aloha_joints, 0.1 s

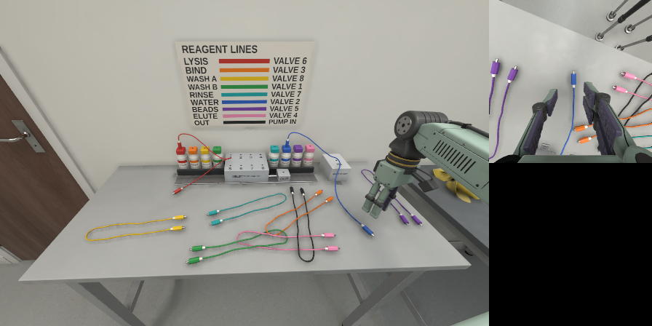R joints 81 113 -93 82 114 -97 -26, 645 -350 944, -12 2 -99, -44 89 7, 45. Torso joints 618. Base. Head 6 36. Camera 243 9 1364, 81 8 -58, 10 -100 0
[1.410, 1.967, -1.630, 1.422, 1.993, -1.695, -0.460, 0.38, 0.618, 0.000, 0.000, 0.000, 0.100, 0.621]

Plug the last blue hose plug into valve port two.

[1.417, 1.973, -1.631, 1.444, 1.992, -1.682, -0.071, 0.38, 0.618, 0.000, 0.000, 0.000, 0.099, 0.623]
